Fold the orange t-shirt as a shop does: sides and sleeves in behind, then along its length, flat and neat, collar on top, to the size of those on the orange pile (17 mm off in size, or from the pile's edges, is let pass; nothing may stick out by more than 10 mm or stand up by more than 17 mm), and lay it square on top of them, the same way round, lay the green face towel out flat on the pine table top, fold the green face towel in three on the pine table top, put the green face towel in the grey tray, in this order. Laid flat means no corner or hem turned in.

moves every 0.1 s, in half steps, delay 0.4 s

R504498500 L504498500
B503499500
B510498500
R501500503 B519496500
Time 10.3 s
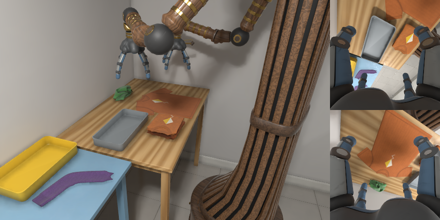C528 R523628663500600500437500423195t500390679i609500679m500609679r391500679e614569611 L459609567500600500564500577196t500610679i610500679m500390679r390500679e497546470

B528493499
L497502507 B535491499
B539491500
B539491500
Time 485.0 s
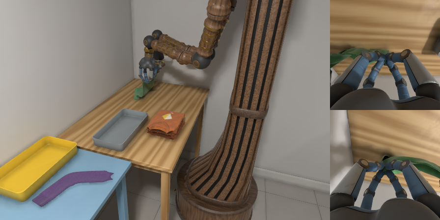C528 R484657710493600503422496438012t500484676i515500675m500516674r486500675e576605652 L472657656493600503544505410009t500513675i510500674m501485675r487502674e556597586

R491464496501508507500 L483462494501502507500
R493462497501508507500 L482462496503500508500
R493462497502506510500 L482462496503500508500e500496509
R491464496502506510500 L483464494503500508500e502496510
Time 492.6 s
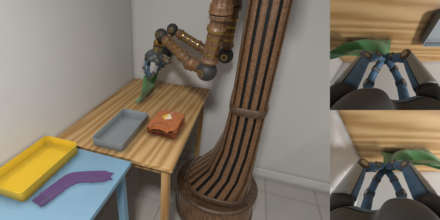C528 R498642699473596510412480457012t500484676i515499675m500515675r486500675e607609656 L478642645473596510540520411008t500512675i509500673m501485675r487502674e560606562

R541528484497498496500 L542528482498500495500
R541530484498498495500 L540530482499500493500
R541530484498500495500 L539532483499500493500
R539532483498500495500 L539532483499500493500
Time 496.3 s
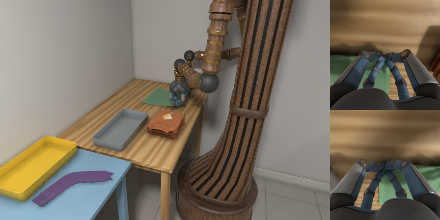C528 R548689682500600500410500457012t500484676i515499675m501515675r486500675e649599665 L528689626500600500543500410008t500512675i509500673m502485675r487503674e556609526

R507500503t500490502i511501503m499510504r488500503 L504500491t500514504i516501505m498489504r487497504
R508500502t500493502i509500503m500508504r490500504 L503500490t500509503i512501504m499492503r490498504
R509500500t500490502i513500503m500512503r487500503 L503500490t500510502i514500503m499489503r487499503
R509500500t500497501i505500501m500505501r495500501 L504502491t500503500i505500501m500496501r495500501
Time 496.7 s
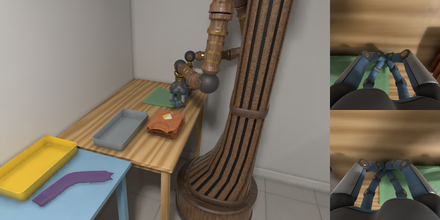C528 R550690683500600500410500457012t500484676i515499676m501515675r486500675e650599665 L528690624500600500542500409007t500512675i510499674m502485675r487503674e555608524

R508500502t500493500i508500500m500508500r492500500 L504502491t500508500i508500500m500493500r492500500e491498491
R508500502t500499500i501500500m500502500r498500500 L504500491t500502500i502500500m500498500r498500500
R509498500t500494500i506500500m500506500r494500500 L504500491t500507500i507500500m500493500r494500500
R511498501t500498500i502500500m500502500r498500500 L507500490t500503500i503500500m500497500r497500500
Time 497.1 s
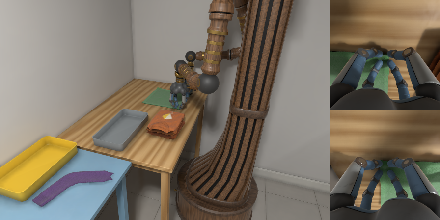C528 R551690684500600500410500457031t500474679i525500679m500525679r475500679e651598665 L529690623500600500542500409029t500524679i524500678m500476679r476500679e555608522

R510500503t500493500i508500500m500507500r493500500 L507500490t500508500i508500500m500492500r492500500
R510500503t500498500i502500500m500502500r498500500 L505500489t500502500i503500500m500497500r497500500
R510500503t500494500i507500500m500507500r493500500 L505498489t500507500i507500500m500493500r493500500
R510498503t500498500i502500500m500502500r498500500 L505498489t500503500i503500500m500497500r497500500
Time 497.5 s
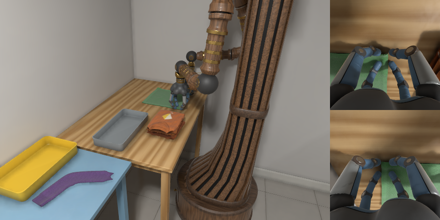C528 R553690684500600500410500457042t500469679i531500679m500531679r469500679e653598665 L529690621500600500542500409041t500530679i530500679m500470679r470500679e554608520

R511498501t500493500i507500500m500507500r493500500 L505500489t500508500i508500500m500492500r492500500
R513500502t500494500i506500500m500506500r494500500 L508500488
R513500504 L507500486
R513498504r497500500 L505500485
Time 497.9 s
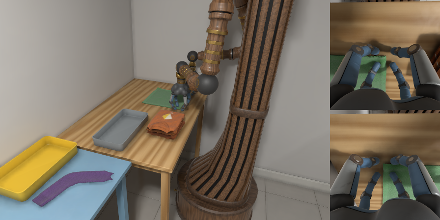C528 R555690685500600500410500457053t500464679i536500679m500536679r464500679e654597665 L531690619500600500542500409053t500537679i536500679m500464679r464500679e553607518

R513498504 L505498485
R515498505 L508498484
R517498506 L509500482
R518500509 L508500479
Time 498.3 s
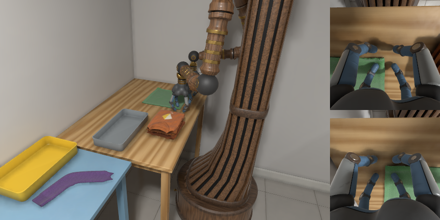C528 R557690686500600500410500457067t500456679i543500679m500543679r457500679e656596665 L532690617500600500542500409068t500544679i544500679m500457679r456500679e553607516

R517500506 L509498482
R515498505 L508498484
R513498504 L507500486
R513498502 L508500488
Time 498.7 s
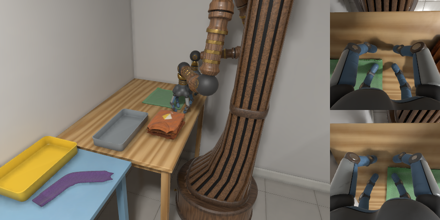C528 R560690688500600500410500457068t500456679i544500679m500544679r456500679e659594666 L533690614500600500542500409069t500544679i544500679m500456679r456500679e552606512

R512494499 L508496493
R510490498 L507490495
R508482497 L507482495
R508476497 L507476495
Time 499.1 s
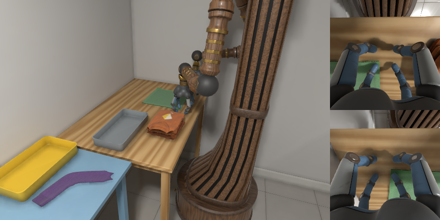C528 R563690689500600500410500457068t500456679i544500679m500544679r456500679e661593666 L535690610500600500542500409069t500544679i544500679m500456679r456500679e551605508

R508470497 L507470495e492498494
R506464496 L506466496e492498494
R506462496 L506462496e495498496
R505464498 L504462495
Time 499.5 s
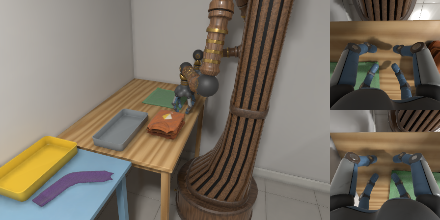C528 R565688689500600500410500457068t500456679i544500679m500544679r456500679e663592666 L536688609500600500542500409069t500544679i544500679m500456679r456500679e551605507

R504476497 L504478497
L501494498
R501500498
hold
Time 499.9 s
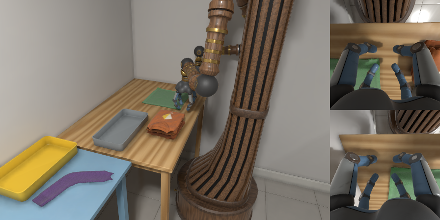C528 R567681689500600500410500457068t500456679i544500679m500544679r456500679e666590666 L537681608500600500542500409069t500544679i544500679m500456679r456500679e550604505

hold
hold
hold
R501500498
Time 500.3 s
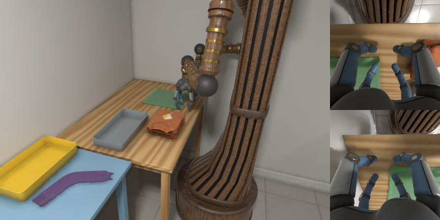C528 R567678689500600500410500457068t500456679i544500679m500544679r456500679e667589666 L538678608500600500542500409069t500544679i544500679m500456679r456500679e550604505

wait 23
R493502497t500501500i499500500m500499500r501500500 L497502507t500499499i498500499m500503499r503500499
R482504491t500502500i498500500m500498500r502500500 L492504516t500495499i493500498m500508498r507500498
R475504488t500504499i495500499m500494499r504500499 L489506523t500499500i499500500m500501500r501500500
R473506487t500502500i498500500m500498500r502500500 L485508526t500497500i495500499m500505499r505500499
R470510488t500502499i497500499m500497499r503500499 L484508528t500500501i501500501m500499501r499500501
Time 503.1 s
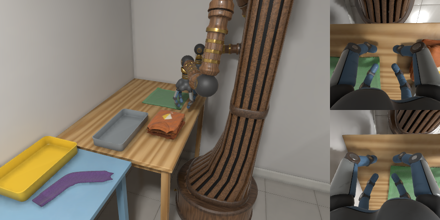C528 R567678689500600500410500457068t500456679i544500679m500544679r456500679e667589666 L538678608500600500542500409069t500544679i544500679m500456679r456500679e550604505

R470510488t500505499i493500498m500493498r507500498 L483510525t500499500i499500500m500502500r501500500
R473512487t500501500i499500500m500499500r500500501 L485512526t500495498i493500498m500507498r507500498
R476512486t500503499i496500499m500495499r504500499 L487514523t500497501i498500501m500501501r502500501
R481514489t500500501i501500501m500502501r499500501 L491514518t500498500i498500500m500502500r502500500
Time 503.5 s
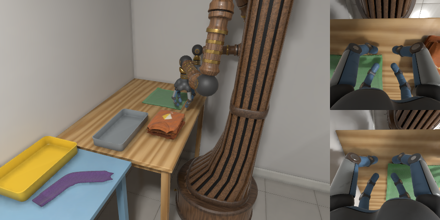C528 R563679687500600500410500457062t500459679i541500679m500540679r458500678e662592666 L535679612500600500542500409062t500542678i541500678m500460678r460500678e551606511

R486514491t500501500i498500500m500498500r502500500 L494516513t500502502i502500502m500497502r498500502
R492516494t500505498i492500497m500492497r508500497 L497516505t500500501
R495516496t500500501i501500501m500502501r500500501 L498516504
R497516496t500498501 L499518502t500499500
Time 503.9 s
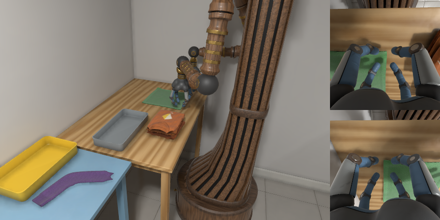C528 R556683685500600500410500457055t500462678i537500678m500537678r462500678e656596665 L531682619501600500542500409054t500538678i536500677m500465677r464500677e553607518

R497516496 L499516502
R497516496 L500516500
R499514497 L500514500
R501512498 L500512500
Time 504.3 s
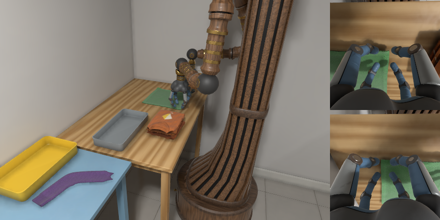C528 R553686684500600500410500457048t500465677i533500677m500532677r466500677e654597665 L530686622500600500542500409057t500538679i538500679m500462679r462500679e554608521

R501508498 L501510498
R501504498
hold
hold
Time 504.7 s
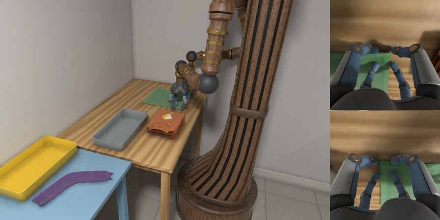C528 R553690683500600500410500457057t500462679i537500679m500538679r463500679e652598665 L530690622500600500542500409056t500538679i538500679m500462679r462500679e555608522

Rt500503500i497500500m500498500r503500500 Lt500496500i497500500m500503500r503500500
Rt500505500i495500500m500496500r505500500 Lt500497499i497500499m500503499r503500499
Rt500502500i499500500m500499500r501500500 Lt500494498i491500497m500509497r509500497
Rt500503499i494500498m500494499r506500498 Lt500499500i499500500m500501500r501500500
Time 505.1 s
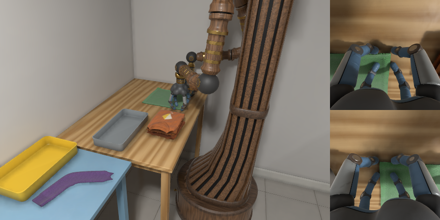C528 R552691683500600500410500457056t500462679i538500679m500537679r463500679e652598664 L530691622500600500542500409056t500538679i538500679m500462679r462500679e555608522

Rt500502500i498500500m500498500r501500500 L501502498t500496499i495500498m500506498r506500498
R504502497t500503499i496500499m500497499r504500499 L501502498t500500501i501500501m500499501r499500501
R503504499t500506498i492500497m500492497r509500497 L501502498t500499500i498500500m500501500r502500500
R503502499t500503500i497500500m500496500r504500500 Lt500495498i493500498m500508498r507500498
Rt500502501i498500501m499498501 L502502496t500490495i485500493m500514494r515500493
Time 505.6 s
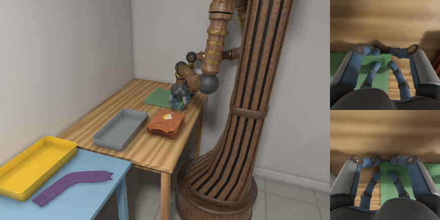C528 R552691683500600500410499457050t500465679i535500679m500535678r466500679e652598664 L530691622500600500542500409047t500533678i533500677m500467678r468500678e555608522

R503502499t500501502i501500502m499498502 L502504496t500489495i485500493m500515493r515500493
R503504499t500501500i499500500m499500500r501500500 Lm500511495
R504504500501502498500t500506497i491500496m499492497r509500496 Lt500497499i495500499r504500499
Rt500510495i485500493m499486494r516500493 L503500499t500498500m500503500r502500500
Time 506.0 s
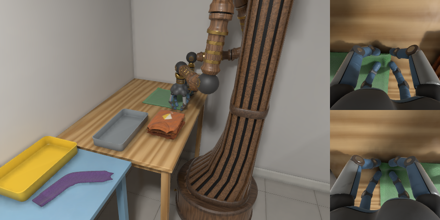C528 R552692683499600500410499457040t500471677i527500677m501531677r473500677e652598664 L530692622500600500542500409043t500531678i531500677m500469677r470500678e555608522

R503504499r513500494 L503502499i498500500r502500500
Rt500504498i494500497m499492497r507500497 L501502498t500498500i497500499m500503499
R501502498t500500501i500500501m500499500r500500501 Lm500503499r502500500
Rt500497502i503500503m500503502r496500503 L501502498t500500501i499500501m500501501r500500501
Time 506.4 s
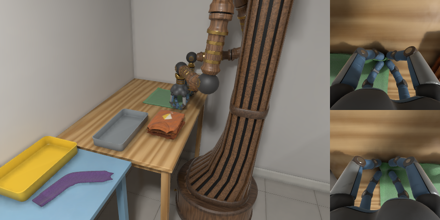C528 R552692683500600500409499458036t500473678i526500678m501529677r474500677e652598664 L530692622500600500542500409018t500520673i517500671m500482671r484500671e555608522

R501504498t500496502i505500503m500504502r495500503 Lt500501502i501500502m500500502r499499502
R503506499t500497502i504500502m500505503r495500503 L501502498t500502502i503500502m499497502r497499502
Rt500496503i504500502m500506504r496500503 Lt500503502i504499503m500496503r495499503
Rt500497502i502500501m500505503r498500501 L501504498t500501501i502499502m500497502r497499502
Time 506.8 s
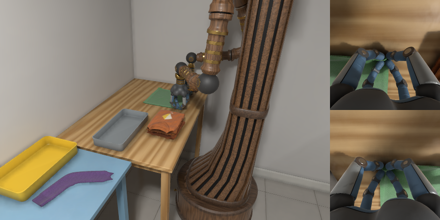C528 R553693683500600500409500458018t500480674i516500673m500519674r485500673e652598664 L530693622500600500542500409015t500518673i516500672m500484672r485501672e555608522

Rt500501500i496500498m500499500r504500498 Lt500497499i495500498m500503499r503500499
Rt500505498i489500495m500493497r510500495 Lt500495498i491500495m500506497r507500497
R501504498t500506497i488500494m500492496r511500494 Lt500495498i491500495m500507497
Rt500505498m500493497
